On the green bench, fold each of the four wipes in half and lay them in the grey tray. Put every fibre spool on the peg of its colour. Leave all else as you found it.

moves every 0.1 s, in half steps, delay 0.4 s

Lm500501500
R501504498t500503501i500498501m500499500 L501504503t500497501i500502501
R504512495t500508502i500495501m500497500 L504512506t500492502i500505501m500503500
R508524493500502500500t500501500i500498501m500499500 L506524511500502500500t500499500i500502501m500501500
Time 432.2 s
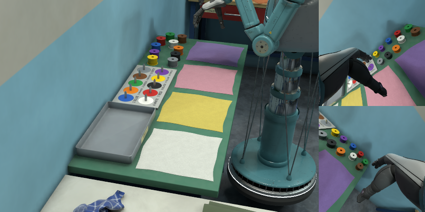C529 R572674825500600500402500519096t515488623i521606624m504606625e638662869 L561674745500600500598500481096t515512623i521394624m504394625e618682711

R510534489t500513503i500492502m500493500 L507534519t500487502i500508502m500507500
R511542485500504500500t500502500i500497500m500497500 L510542525500504500500t500498500i500504500m500503500e525508479
R514548484t500503500i500496500m500495500 L511548527t500498500i500504500m500505500e512506459
R516550485500504500500i500499499m500495500 L512552526500504500500t500499499i500501499m500505500e502504448
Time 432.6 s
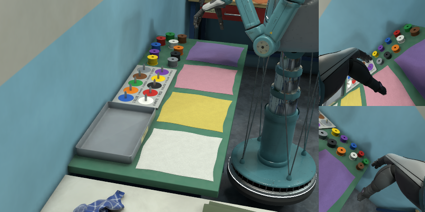C529 R573676824500600500402500519095t515493624i521602625m504605625e638663868 L561675746500600500598500481095t515507624i521398625m504396625e619682711

R514552484t500502499i500497499m500495500 L512552526i500503499m500506500e495500449
R515552483500504500500i500496500m500495500 L511552527502504501500t500496500i500504500m500505500e489496453
R517550484500504500500t500504500i500495500m500495500 L512552530t500495500i500505500m500505500e485494457
R515550483500504500500t500504500i500495500m500495500 L511552527500504500500t500495500i500506500m500505500e492496470
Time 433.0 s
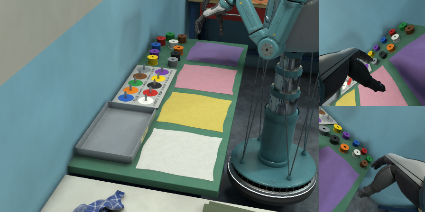C529 R575685821500600500402500521086t515497625i521597626m504599625e643666867 L563685751500600500598500478086t515503625i521403626m504401625e624683706

R514552484t500505500i500495500m500495500 L511552527501504498500t500495500i500505500m500505500e508500488
R514552484500504500500t500509500i500495500m500491500 L513552528501504498500t500496500i500505500m500505500e506500492
R517552484t500510500i500494500m500495500 L511550527500504500500t500495500i500505500m500505500e495498487
R514552484500504500500t500510500i500495500m500495500 L509552524t500491500i500505500m500505500e498500490
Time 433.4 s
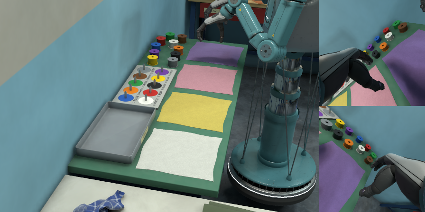C529 R579696818500600500403500524077t515501625i521592625m504593625e649669865 L566696757500600500597500476074t515498625i521409625m504408625e622683696

R512552488t500503500i500495500m500495500 L509554522502502501500t500496500i500505500m500505500
R509550491t500503500i500495500m500495500 L508552517t500496500i500505500m500505500
R505548494t500503500i500495500m500495500 L505546509500502500500t500497500i500505500m500505500
R502540496t500509499i500494500 L503538504t500496500i500503500m500504500
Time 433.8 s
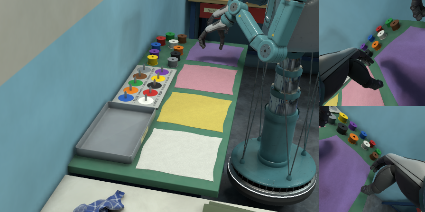C529 R582707814500600500404500527059t515510625i521585625m504585625e654672862 L568707763500600499596500473062t515492625i521415625m504414625e622682694

R500530500t500501500i500498500 L502530501t500495500i500504500
R500518500t500508499i500494499m500496499 L500518500t501484498i500511499m500505499
Rt500497500i500501500m500499500 Lt500497500i500502500m500502500
Rm500501500 L500502500t499504500i500496500m500499500
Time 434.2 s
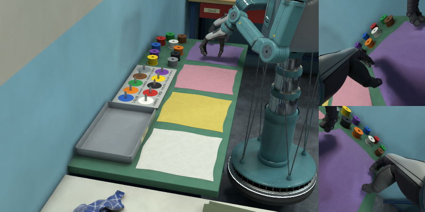C529 R583718813500600500404500528049t515515625i521579625m504579625e658674859 L570718766500600499596500472050t516486625i521422625m504420625e624683694

hold
hold
R501504503 L500502500
R499508502 L500508500
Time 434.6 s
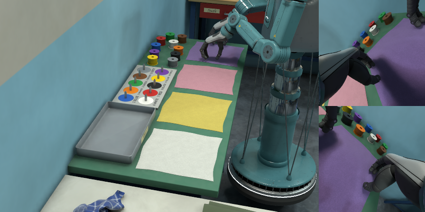C529 R583721813500600500404500528042t515519624i521575625m504576625e659675858 L570721766500600500596500472037t516478624i521427625m504424625e625683694

R500512500500502500500 L500512500
R501512498 L500512500
R500510500 L500510500
R500508500 L500508500
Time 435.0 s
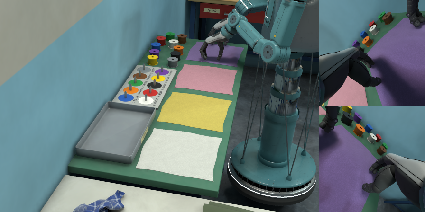C529 R583721813500600500404500528047t515516624i521577625m504578625e659675859 L570721766500600500596500472047t515484624i521422625m504422625e625683694

R500508500 L500510500
hold
Ri500501500 L500508500t501500500
R502506501 L500506500
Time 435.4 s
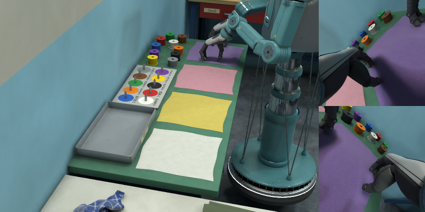C529 R583723813500600500404500529047t515516624i521577625m504578625e659675858 L570723766500600500596500472047t515484624i521422625m504422625e625683693

Rm500500501
Ri501502500 Lm499499501
Rt500501501
Ri500501500
Ri500499500 L501506498t501499501i501499501m500499501
Rm500501500
Rt500502500m500499500 Lm500500501
R500506500 Lt501494499i500504499m500502500
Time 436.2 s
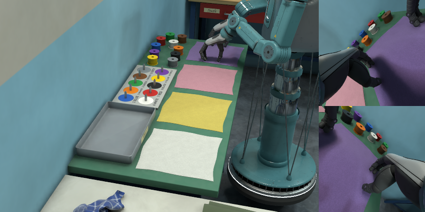C529 R583723813500600500404500529047t515516625i522579625m504577625e659675858 L570723766500600500596500472047t515485624i521423625m504423625e625683694

Rt501513498i499493499m500495499 Lt501484497i499511498m500506499
Rt501523495i499487498m500492498 Lt502475495i499516497m500509498
Rt502528493i499484497m500490498 Lt501482496
Rt503529491i500483496m500489498 Lt501487496i500509498m500510498
Rt501512496i500491498 L503506499t499516503i501490502m500500501
R500500500t500499501i500498500m500496500 L500500500500500500500m500497502
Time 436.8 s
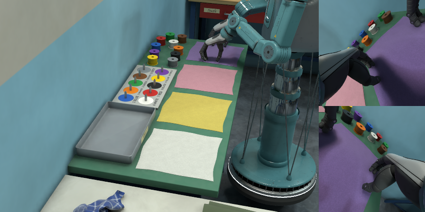C529 R583723813500600500404500529041t515519625i521574625m504576625e659675858 L570723766499600500596501472032t515475623i521430625m504424625e625683693

Rt499499501i500497500m500497500 Lm500495502
Rm500497500 Li500493502m500496502
Rt500502500i500497500m500496500 Lt500504501i500495501m500496502
Rt500503500i500496499 Lt500504501
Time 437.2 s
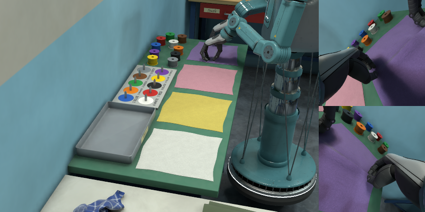C529 R583724813500600500404500529003t517544618i521560622m504564623e659675858 L570723766499600500596501472020t516468622i521436624m504431624e625683693

Rt500502500m500497500 Lt500502501m500496501
Rt499498501i500499500m500499500
Rt499497502i500500501m500499501 Lt499500500
Ri500499501 Lt500499500i499500500
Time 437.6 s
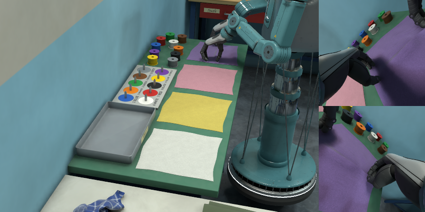C529 R583723813500600500404500529001t517543620i521558623m504561623e659675858 L570723766499600500596501472036t515479624i521428626m504429625e625683693

Rt501509497i499492498m500495499 Li500501500
R500504500t503523489i499483493m500490496
R500506500t503526486i499481491m501489495 Lt500498500i500502500
L500506500
Rm501491496 Li500502500m500498501
Rt504526486i501480491 Lt500496499i500504499m500501500
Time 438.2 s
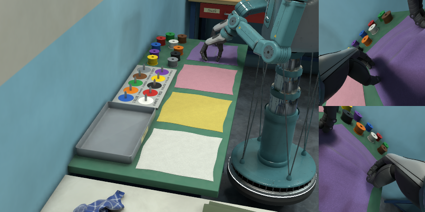C529 R583723813500600500404500528001t516542621i521557624m504560624e659675858 L570723766499600500596501472038t515479625i521426626m504428626e625683694

Rm500490496 Lt500494500i500506500m500505500
L498504499m500506500
Rt504527486i499480491 Li500504500
L500506500t501492498i500505499m500504499
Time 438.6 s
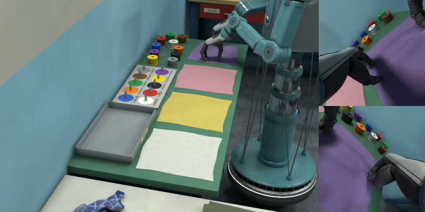C529 R583723812500600500404500528000t515543621i518557624m505557623e659675858 L570723766499600500596501472037t515479625i521427626m504428626e625683694

R501504503i498480491m500490496 Lt502478494i500514496m500507497
Rt504528485m500489495 Lt503467488i499519493m500511496
Lt504468486i499519492m500511496
Rt504528485i496482491 L500502500t502480490i499513494m500509497
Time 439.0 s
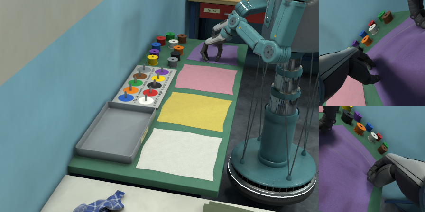C529 R583723812500600500404500528000t516543621i521556624m505556624e659675858 L569723766499600500596501472029t515476625i521433626m504431626e625683694

Rm500489495 Li499514494
R499506502 Lt500515506i501492503m500494504
R499500502t505528485i498482491 Lt501511505i502494502m500494504
Rm500488494 Lt502495499i502503499m500500501
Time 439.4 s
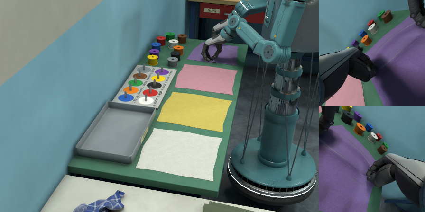C529 R583723812500600500404500529000t515544622i524552623m505556625e659675858 L570724766499600500596500472000t516453618i520446622m504442622e625683694

Ri499482491 Lt503476489i500514494m500507497
Ri499481491 Lt504472485i499518492m501509496
Lt504478488i499516493
Rt506526485m500487493 Lt500512505i501494503m500496503
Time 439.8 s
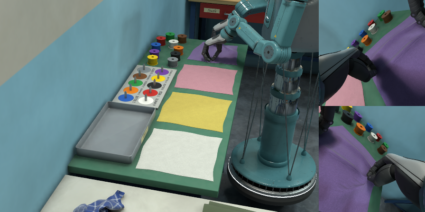C529 R583723812500600500404500528000t514547621i521552623m505556625e659675858 L570724766499600500596501472003t515461622i520443623m504442623e626683693

Ri499480490 L500496500t500509506i501497503m499498504
L500490500t500514505i501494503m499493503
L500488504t500514501i501490501m500490501
Rm502486493 L502486505t501504500i501500500m500498500
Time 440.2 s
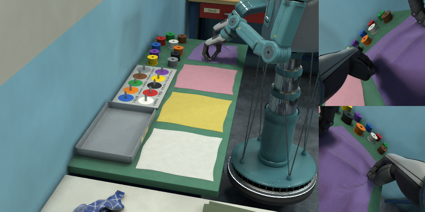C529 R583722812500600500404500528000t514547621i520553624m504556625e659675858 L570724766499600500596501472000t515451619i520444623m505447622e626683694

Rt506526486 L505488509t500505500i500498500m500497500
L506494511t500508500i499494500m500493500
R499502502 L505498509t500514500i499487500m500486500
Lt500516500i500485500m500484500
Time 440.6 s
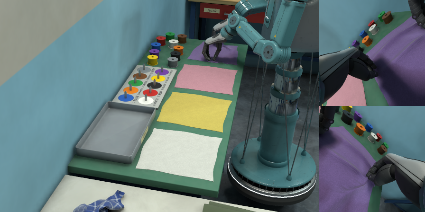C529 R583723812500600500404500528000t513548621i522550623m502556625e659675858 L570722766499600500596501472011t515465625i521438626m504440625e625683694

Rt507525485 L499502502501500498500
hold
hold
L500502500
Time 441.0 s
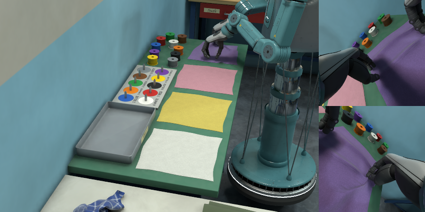C529 R583723812500600500404500528000t513549621i522550623m501556626e659675858 L571720768499600500596501472029t515475624i521431626m504431625e626684695

hold
L500504500
hold
L500504500
hold
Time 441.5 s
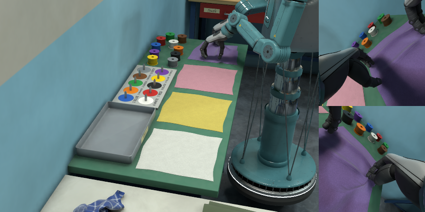C529 R583723812500600500404500528000t513549621i522550623m501556626e659675858 L571721768500600500596500472050t515486624i521421626m504420625e625684696

hold
L500502500
L500504500
hold
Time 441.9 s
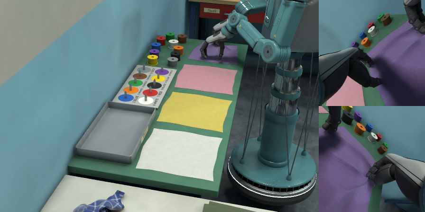C529 R583723812500600500404500528000t513549621i522550623m501556626e659675858 L571721768500600500596500472050t515486624i521421626m504420625e626684695

hold
hold
L498502499
L497508501
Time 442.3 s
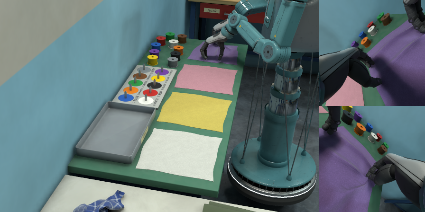C529 R583723812500600500404500528000t513549621i522550623m501556626e659675858 L571722768500600500596500472050t515486624i521421626m504420625e626684695

L499514502
L502514501
L502514501
L502512501i500499500
L503510499t501500500
Li500498500
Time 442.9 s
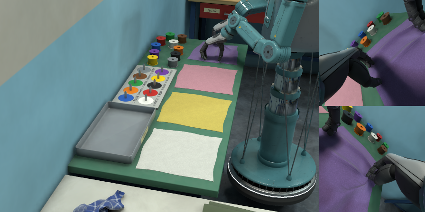C529 R583723812500600500404500528000t513549621i522550623m501556626e659675858 L570723768500600500596500472050t515486624i521421626m504421625e626684695

L503508499
Lm501499501
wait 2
Lt501495500i500505500m500505500
Lt500495500
Li500505500
Lt500495500i500505500m501500500
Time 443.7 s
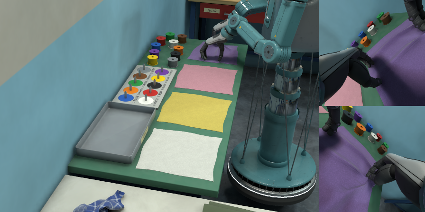C529 R583723812500600500404500528000t513549621i522550623m501556626e659675858 L570723768500600500596501472051t515486624i521421625m504420625e626684695

L502510501i500505500
Li500506500
Lt500499500
L503508499t501496500i500504499m499501500
Lt501491499i500506499m499503500
Lt501489498i500507498m500504499
hold
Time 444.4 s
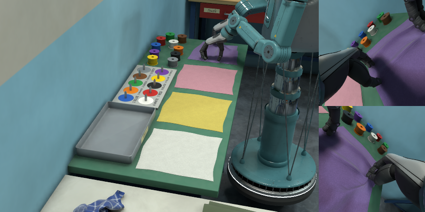C529 R583723812500600500404500528000t513549621i522550623m501556626e659675858 L570723768499600501596501472046t515485625i521425626m505422625e626684695

L503508499t501493499i500504499m500505499
L503508499m500505500
Lt500497500
L503510499t500496500i500502500m500506500
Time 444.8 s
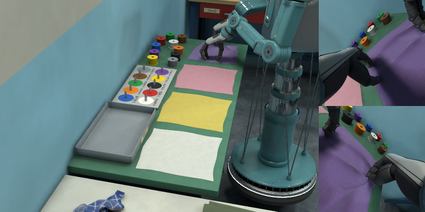C529 R583723812500600500404500528000t513549621i522550623m501556626e659675858 L570723768500600500596501472036t515478623i521432624m504422625e626684695

hold
Lt500495499i500502500
Li500502500m500506499
hold
Lm500507500
Lt500497500i500501500
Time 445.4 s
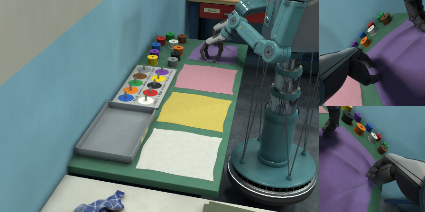C529 R583723812500600500404500528000t513549621i522550623m501556626e659675858 L570723768499600501596501472030t515474624i521436624m504423625e626684695

Lt501492498i500504499m500508499
Lt501490498i500506499m500509499
Lt501490498i500506499m500509499
Lm500509499
Lt500495499i500503499m501509499
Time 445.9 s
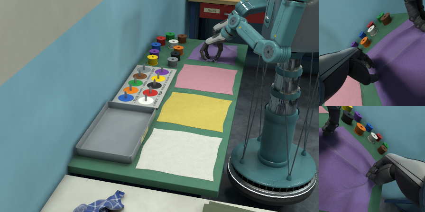C529 R583723812500600500404500528000t513549621i522550623m501556626e659675858 L570723769499600501596502472024t516471623i521438624m504425625e626684695

Li500503499m501509499
Lt500496499i500504499
L507508499t500496499m500508499
Li500504499
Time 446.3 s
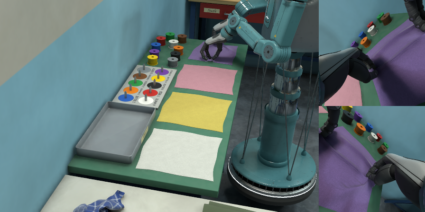C529 R583723812500600500404500528000t513549621i522550623m501556626e659675858 L570723769499600501596501472010t517461621i521444623m504429625e626684695

L505508498t500495499i499505499m500506499
Lm500505499
Lt500495498i499506498
Lt500494498i500507498m500504499
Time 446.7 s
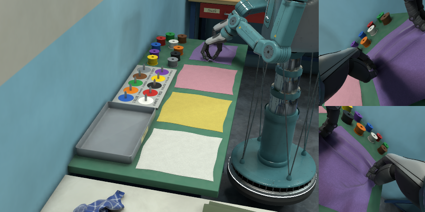C529 R583723812500600500404500528000t513549621i522550623m501556626e659675858 L570723768499600501596501472005t517460621i521445623m504435624e626684695

Rt506522488i498485492m504487494 Lt500491497i500509497m500504499
R499500502t506518491i498487494m504489495 L504504497m500504499
R499496502t505516492i498488494 L502500496t500490496i499510496m500504499
R499492502t504515493i499488495m501489495 L502494496i499511496
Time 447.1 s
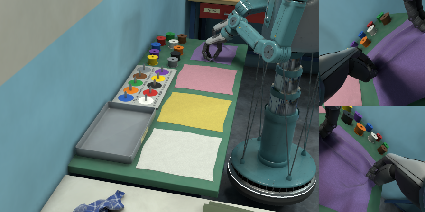C529 R583723812500600500404500528000t513549621i522550623m501556626e659675858 L570723769499600501596501472002t517459621i520445623m504439624e626684695

R499488502t505514493m500490495 L501488498498500499500t500490496m500503499
R500484500t505514494i500488495 L500484500t501489496
R500484500t505513494 L498482499i500511496
R500482500i498491495 L498482499i500512496m500503500
